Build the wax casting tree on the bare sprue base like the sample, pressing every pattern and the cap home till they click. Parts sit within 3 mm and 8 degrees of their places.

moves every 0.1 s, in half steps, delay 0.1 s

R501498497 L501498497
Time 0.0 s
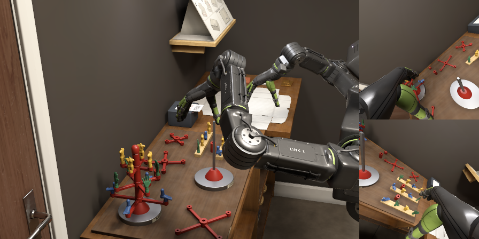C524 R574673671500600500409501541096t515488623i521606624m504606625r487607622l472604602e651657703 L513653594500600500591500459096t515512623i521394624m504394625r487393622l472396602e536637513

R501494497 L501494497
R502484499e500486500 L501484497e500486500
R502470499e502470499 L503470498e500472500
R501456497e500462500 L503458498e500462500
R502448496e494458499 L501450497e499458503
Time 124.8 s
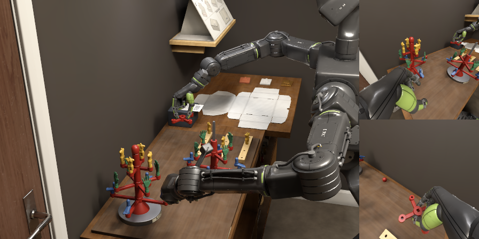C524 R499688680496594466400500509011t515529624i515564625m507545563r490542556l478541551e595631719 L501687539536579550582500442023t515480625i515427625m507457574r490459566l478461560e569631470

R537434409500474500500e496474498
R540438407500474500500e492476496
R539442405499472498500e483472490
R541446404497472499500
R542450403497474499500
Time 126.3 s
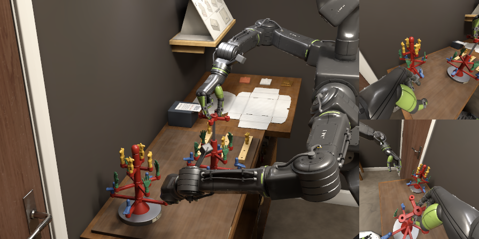C524 R524661618516594470412500453011t515529624i515564625m507545563r490542556l478541551e581615708 L501687540536579550582500442023t515480625i515427625m507457574r490459566l478461560e569631470

hold
R500502500
R500504500499500498500
R503506501
R504506502
R504506502
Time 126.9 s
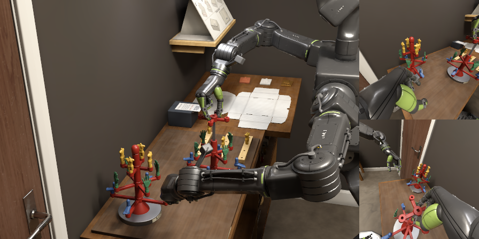C524 R524662618516594469411500453011t515529624i515564625m507545563r490542556l478541551e580616708 L501687539536579550582500442023t515480625i515427625m507457574r490459566l478461560e569631470

R503506501
R503506501
R501506502
hold
hold
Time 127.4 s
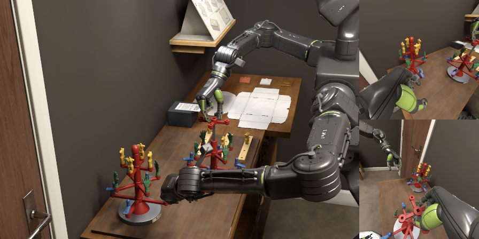C524 R524664618517594469411500453011t515528624i515564625m507545563r490542556l478541551e580617708 L501687539536579550582500442023t515480625i515427625m507457574r490459566l478461560e569631470

hold
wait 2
R502498503
hold
hold
R504532502
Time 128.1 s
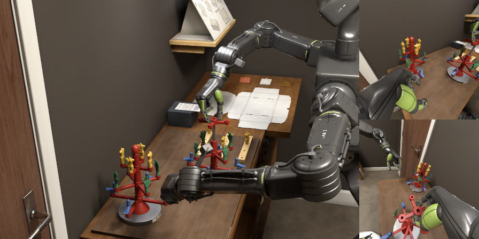C524 R524665618516594469411500453011t515528624i515564625m507545563r490542556l478541551e580618708 L501687539536579550582500442023t515480625i515427625m507457574r490459566l478461560e569631470

R504564502
R504568502
R502554503e496524498
R504532502e494512495
R503512501e496506498
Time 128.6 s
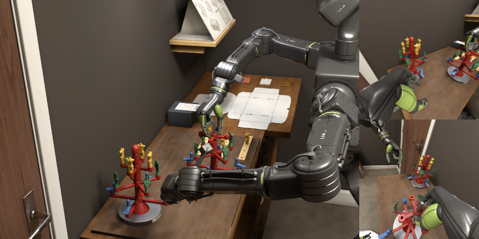C524 R524679618517594469411501453011t515529624i515564625m507545563r490542556l478541551e580624708 L501687540536579550582500442023t515480625i515427625m507457574r490459566l478461560e569632470

Re498500497
R504502502
hold
hold
Rt501512497i502489497
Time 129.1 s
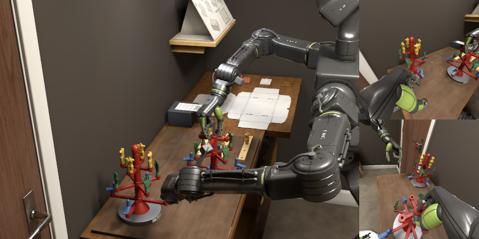C524 R524680618516594469411500454011t515529624i515564625m507545563r490542556l478541551e579625708 L501687539536579550582500442023t515480625i515427625m507457574r490459566l478461560e569631470

R501496502t500504499i500496499
R501494502t500499500i500501500
R503492501t500497500i500503500
R501478502t500495500i500505500
R500466507t500492500i500508500m500499505r500500503l500500503
R500468532503500501500t500495500i500506500m500498507r500499504l500499503
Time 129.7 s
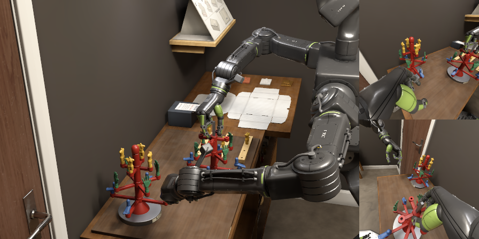C524 R524677619516594469411500454018t515524624i515569625m507545563r490542556l478541551e579624708 L501687539536579550582500442023t515480625i515427625m507457574r490459566l478461560e569631470

R499478554507502503500i500503500m500499508r500498507l501498506
R498488560m500500506r500500504l501499503
R499494547504500502500r500500504l500500503
R499498527m499500502l500500502
Rr500500502
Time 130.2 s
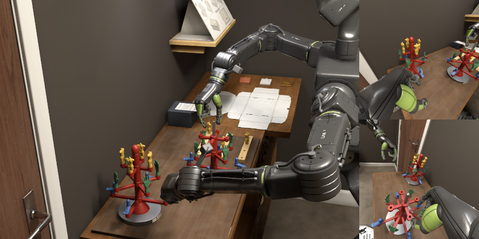C524 R523673631514595473411501454023t515520624i515573625m507543573r490541563l478540557e586622713 L501687540536579550582500442023t515480625i515427625m507457574r490459566l478461560e569631470

Rm500500501r500500502
Rl501500501
Rr500499501
Rt500497501i500505501m500500505
Rt500487502i501513502m499504521
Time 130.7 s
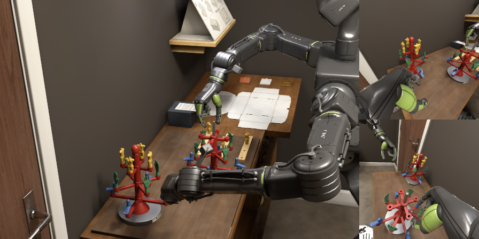C524 R523673631515595473411501454023t515520624i515573625m506543574r490541566l479540559e586622713 L501687539536579550582500442023t515480625i515427625m507457574r490459566l478461560e569631470

Rt500476500i504521501m498525542
Rt500473498i506522499m499549543l500499500
Rt500481497i506519497m501556526
Ri505511497m502535507
Rm501518500
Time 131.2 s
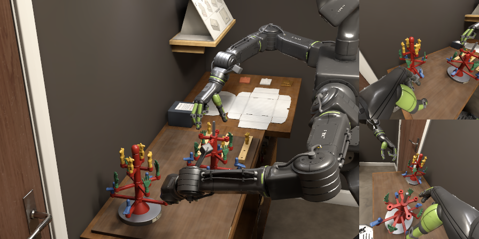C524 R523673631515595473411501454095t515490624i522604625m505596626r490540566l478539559e586622713 L501687539536579550582500442023t515480625i515427625m507457574r490459566l478461560e569631470

hold
hold
hold
R503502529502502503500t500512501i500493500m500491500
R505506560505504504500t500516501i500490500m500487500e535500522
R508512592508504504500t500514500i500490499m500487500e553502531
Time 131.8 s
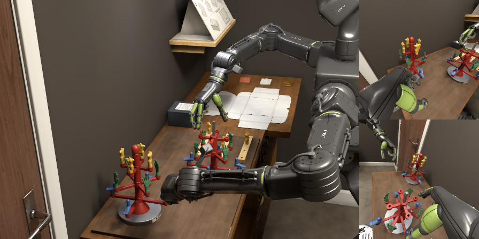C524 R523674633514596474411500455096t515491624i523601626m506604625r490540566l478539559e588622714 L501687539536579551582500442023t515480625i515427625m507457574r490459566l478461560e569631470

R506518615511502505500t500512500i500490499m500488500e562508533
R508524624513502505500t500514500i500488500m500488500e565510531
R508524624515504507500t500514500i500486500m500488500e564510526
R508530624515504507500t500512500i500487500m500488500e558512521
R509534622513504505500t500509500i500488500m500488500
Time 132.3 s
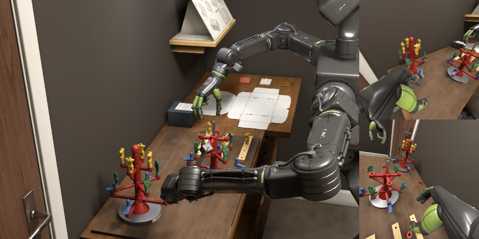C524 R524679664508598484409500458051t515515624i523581625m506582625r490540566l478539559e605624723 L501687540536579550582500442023t515480625i515427625m507457574r490459566l478461560e569631470

R509538622513504505500t500507500i500491500m500489500
R509544618513504505500t500502500i500499500m500499500
R508552611513502505500t500501500i500497500m500496500
R508562599512502506500t501503499
R505564567508502504500t501510498i500494499m500494498r500500497l501501498
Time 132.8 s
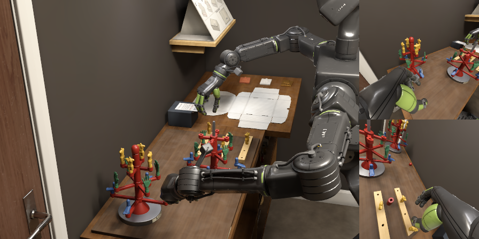C524 R525691697502600496408500461031t515524624i523570625m506571625r490540566l478539559e617629726 L501687540536579550582500442023t515480625i515427625m507457574r490459566l478461560e569631470

R506554533507502503500t500502500i500499500m500499500r501500500l501500500e494512499
R502530511t500506499i500497499m500497499r500500499l500500499
Rt499496501i500502501m500501501r500500502l500500501
R503498498l500500501
Rr500500501
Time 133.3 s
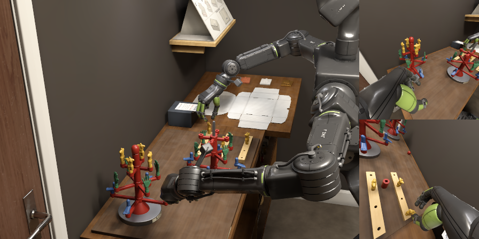C524 R526703707500600500407500462020t515531623i523565625m506565624r490540565l479539558e618632726 L501687540536579550582500442023t515480625i515427625m507457574r490459566l478461560e569631470

hold
hold
R502498499
R501498497
hold
hold
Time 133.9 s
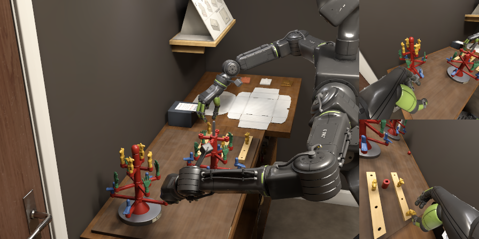C524 R526703707500600500407500462025t515527624i523567626m506567625r490540566l479539559e618632726 L501687540536579550582500442023t515480625i515427625m507457574r490459566l478461560e569631470

hold
R503516501t500505500i500494500m500495500
R503534501
R502532499t500505500i500494500m500495500
R502520499t500504500i500494499m500495500
R503508501t500504500i500494500m500495500
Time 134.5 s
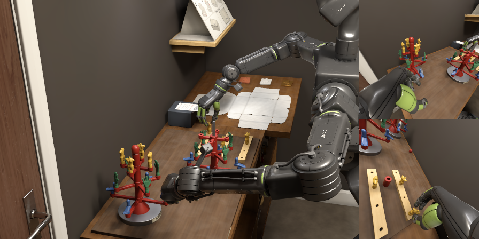C524 R526709706500600500407500462015t515531624i523561626m506562625r490540566l479539559e617634726 L501687540536579550582500442023t515480625i515427625m507457574r490459566l478461560e569631470

R503502501t500504500i500494500m500495500
Rt500504500i500495500m500495500
Rt500499500i500498500m500497500
Rt501508497i499496498m500497498r500500499
Rt502517494i498493497m500495496r500500497l500500498
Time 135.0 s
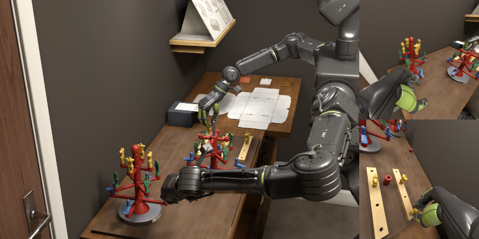C524 R526710707500600500407500462007t515534625i524555626m506556626r490540566l479539559e616635726 L501687540536579550582500442023t515480625i515427625m507457574r490459566l478461560e569631470

Rt502523491i498491496m500492495l501500497
Rt502520492i498490496r500500497
Rm499490496r500500497l501501497
Rt502519493r500500497
R503494501500498500500m499490495r500500497l500500498
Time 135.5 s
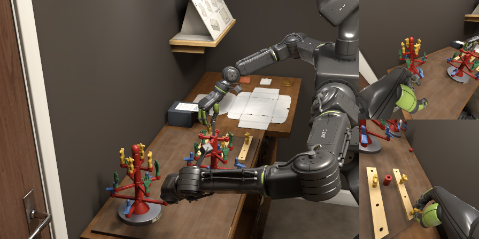C524 R526710706500600500407500462004t515537624i524554625m507556625r490540562l479539556e616635726 L501687540536579550582500442023t515480625i515427625m507457574r490459566l478461560e569631470

R503474501r500500497l500500498
R502450496500496500500
R502426479500488500500r500501498l500501498
R502410457500480500500e499468503
R503410434500476500500
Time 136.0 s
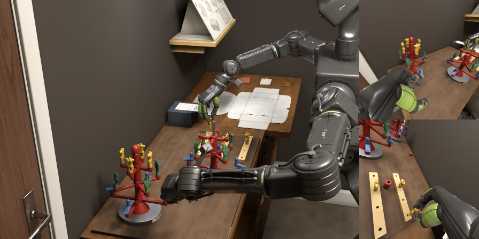C524 R526700705500600500409500458004t515536624i523554625m507556625r490540558l479540553e618632726 L501687540536579550582500442023t515480625i515427625m507457574r490459566l478461560e569631470

R504416417500472500500r499501499l500501499
R502426408500468500500
R503436403499468498500
R504444400499468498500r500501499
R506448399500468500500
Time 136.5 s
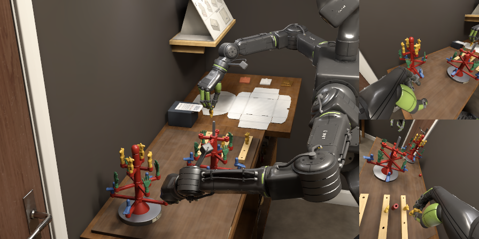C524 R526679682500600500424500435004t515536624i523554625m507556625r490541557l478541551e613625725 L501687540536579550582500442023t515480625i515427625m507457574r490459566l478461560e569632470

R505450395500466500500e443478481
R504454393498466501500e437476476
R505462392497468499500e433482471
R505466392499468498500e428480462
R505472392500470500500
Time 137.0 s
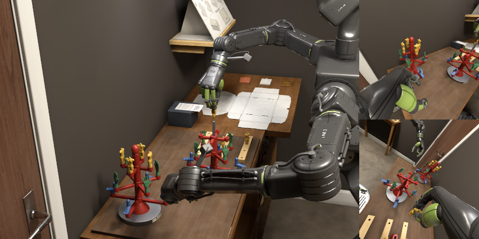C524 R527666652500600500449500414004t515536624i523554625m507556625r490542556l478541551e597620719 L501687539536579550582500442023t515480625i515427625m507457574r490459566l478461560e569631470

R506480399500472500500
R505498426498478501500
R503516459498486501500
R504514485
hold
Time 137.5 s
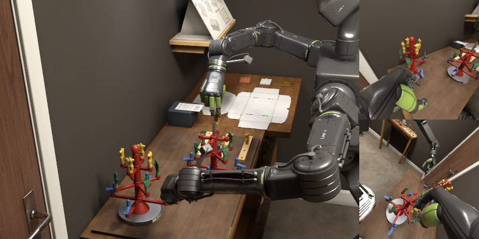C524 R528664629500600501470501405004t515536624i523554625m507556625r490542556l478541551e582618709 L501687539536579551582500442023t515480625i515427625m507457574r490459566l478461560e569631470

hold
hold
R503498501498502501500
R503500501496512501500t503520492r500501499
R503504501494520502500
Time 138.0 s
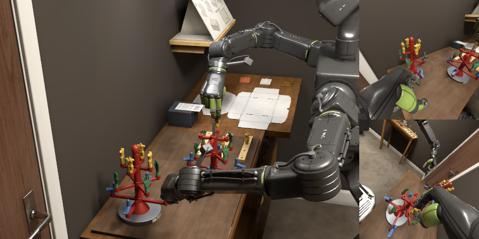C524 R528665629499600500470500405004t515536624i523554625m507556625r490542556l478541551e582619709 L501687539536579550582500442023t515480625i515427625m507457574r490459566l478461560e569631470

R502504503497514502500
R502504503
R503506501
R503508501
R503508501e500496500
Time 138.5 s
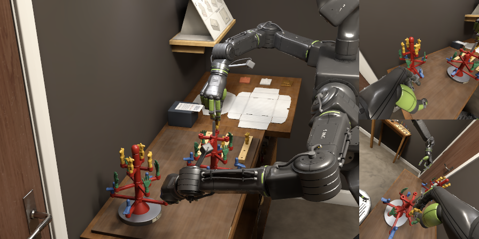C524 R528667629499600498461497408003t515537624i524554625m507556625r490543556l478541551e583619711 L501687539536579550582500442023t515480625i515427625m507457574r490459566l478461560e569631470

R501510502
R503508501
R504510502
R504510502
R503512501
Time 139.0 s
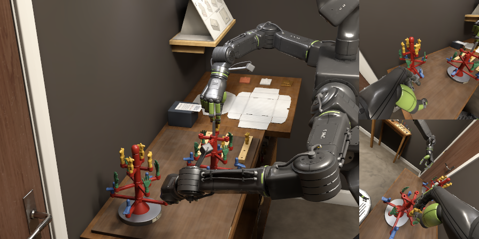C524 R528669629499600498461497408003t515536624i523554625m507556625r490543556l478541551e583620711 L501687540536579550582500442023t515480625i515427625m507457574r490459566l478461560e569631470

R503514501
R503518501
R503522501
R503524501
R503528501
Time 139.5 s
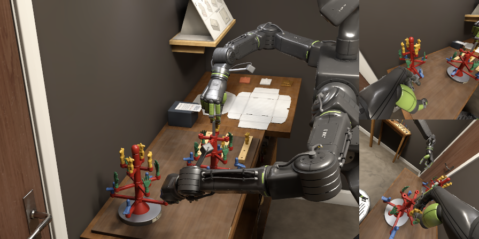C524 R528670629498600497461497408003t515535624i523553625m507554624r490543556l478541551e583620711 L501687540536579550582500442023t515480625i515427625m507457574r490459566l478461560e569631470

R500500500500500500500
hold
hold
hold
hold
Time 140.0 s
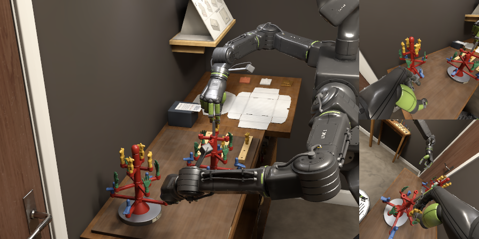C524 R527670629498600497461497408004t515535624i523553625m507555624r490543556l478541551e583620711 L501687540536579550582500442023t515480625i515427625m507457574r490459566l478461560e569631470

L503498501
Rt502520493m499492496
R504502499501500497500t501510497i499496498m499496498
Rt500499500i500501500m500501500
R503500501t500498500i500502500m500502500
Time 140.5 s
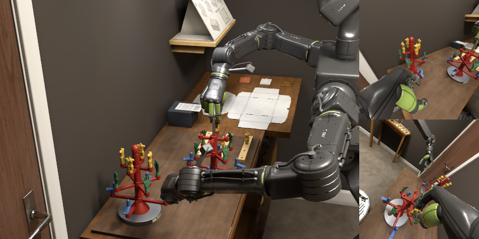C524 R528670629498600497461497408004t515535624i523553625m507555624r490543556l478541551e583620711 L501687539536579550582500442023t515480625i515427625m507457574r490459566l478461560e569631470

Rt500496500i500504500m501505500
R504498502t500494500i501510500m500508500r500498502l500499501
R504496502i500509500m500507501r500499503l500499503
R503494501t500499500r500498507l500499503
R503494501i500502501l501499506
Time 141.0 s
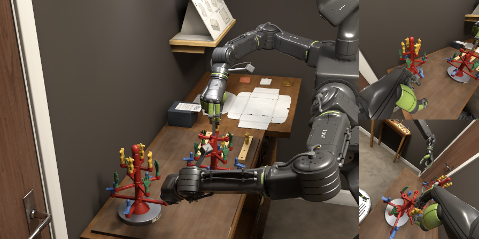C524 R528670629499600498461497408019t515528624i524562625m507563624r490541557l478541552e583620711 L501687539536579550582500442023t515480625i515427625m507457574r490459566l478461560e569631470

R503482501l501499504
R504462502r500500502l500500503
R505456518500488500500r500500502l500500502
R510462542502466499500r500500502
R516488562502448499500r500500502
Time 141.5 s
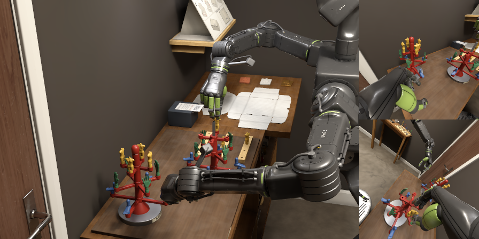C524 R528663630499600498464497407020t515529624i524564626m507564625r490540564l478540558e584618711 L501687539536579550582500442023t515480625i515427625m507457574r490459566l478461560e569631470

R519518577500438500500e508532509
R520538581502434499500e507534507
R520546578502434499500e494530499
R521552573502434499500e491526494
R519558570503432501500e485528489
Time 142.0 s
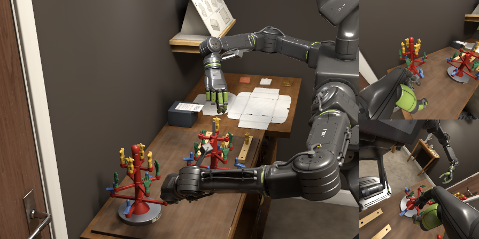C524 R532668650500600498520498402020t515529624i524564626m507564625r490540566l478539559e586626713 L501687540536579550582500442023t515480625i515427625m507457574r490459566l478461560e569631470

R518562568503432501500e484526487
R517570566503432501500e483522485
R517582559503434501500
R514592551503438501500
R511588536503452501500
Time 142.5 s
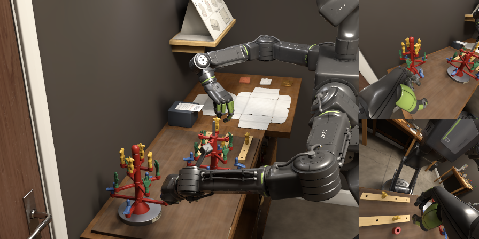C524 R537687668500600499574499433020t515529624i524564626m507564625r490540566l478539559e583634710 L501687539536579550582500442023t515480625i515427625m507457574r490459566l478461560e569631470

R505570518503470501500
R503544508501484502500
R503516501501494502500
hold
hold
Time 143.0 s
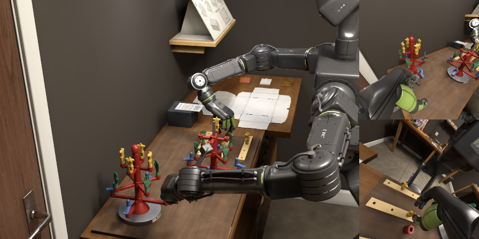C524 R538703673500600500589500455020t515529624i524564626m507564625r490540566l478539559e580641707 L501687539536579550582500442023t515480625i515427625m507457574r490459566l478461560e569631470

hold
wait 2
R502498503
hold
hold
R501502502i500498499m499499500
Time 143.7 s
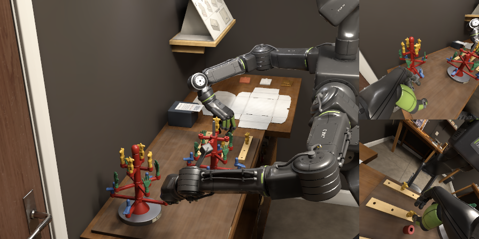C524 R538703673500600500589500455020t515529624i524564626m507564625r490540566l478539559e580641707 L501687539536579550582500442023t515480625i515427625m507457574r490459566l478461560e569631470

R500516500498500501500t500504500i500494499m499495500
R500532500i500495500
R500530500t500504500i500496500m500495500e494510492
R500520500t500504500i500496500m500495500e493504493
R503508501i500495500m500495500
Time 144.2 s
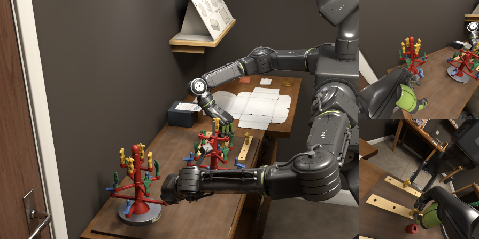C524 R537709673500600500589500454010t515533624i524558625m506558625r490540566l478539559e579643706 L501687539536579550582500442023t515480625i515427625m507457574r490459566l478461560e569631470

Rt500504500i500496500m500495500
Rt500499500i500497500m501500500
Rt501507498i499497499m500498499r500500499
Rt502516494i498494497m499494496r500500497l501500498
Rt502519494i498493497m499492496
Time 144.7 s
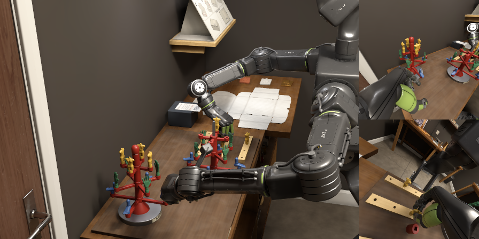C524 R537710673500600500589500454005t515535624i524554626m506555625r490540565l478539559e579643706 L501687539536579550582500442023t515480625i515427625m507457574r490459566l478461560e569631470

Rt501513495i498494497m500494497r500500497l501500497
Rt501513496i498493497m500494497r500500497
R503494501r500500497l500500498
R503474501500502500500i499492497r500500497l500500498
R499450498500508500500
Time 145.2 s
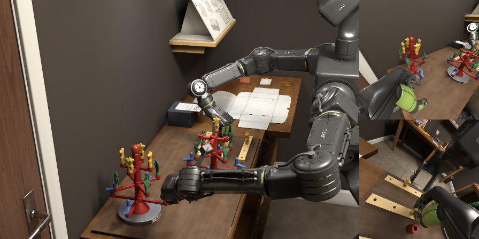C524 R537709673500600500589500454003t515537624i523555625m506555625r490540561l479540555e579643706 L501687539536579550582500442023t515480625i515427625m507457574r490459566l478461560e569631470

R484426487500518500500r500501497l500501498
R472410473500530500500e488462496
R457406459500540500500e479458488
R449416448499544498500t501514495m500493497r499501499l500501498
R444422437498548501500t501515495i498492497
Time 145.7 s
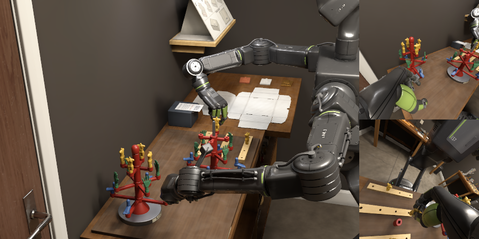C524 R529687665500600500574500433003t515537624i524555625m506555625r490541557l479541553e577635706 L501687539536579550582500442023t515480625i515427625m507457574r490459566l478461560e569631470

R447426430498550501500t501517494i498491497m499492496r500501499
R455430421500552500500t501519492i498490496m499490495r500501499e476468475
R465434415500554500500e481464479
R477440407499556503500r500501499
R487446400499556503500i497490496
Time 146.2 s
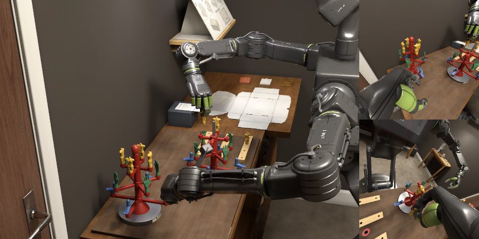C524 R516668643501600500533500406002t515537624i524555625m507555625r490542556l478541551e570626699 L501687539536579550582500442023t515480625i515427625m507457574r490459566l478461560e569631470

R503456396498554501500
R517464394498554501500e496462491
R528480396499552503500e496454488
R533498404499546503500
R528522435498532501500
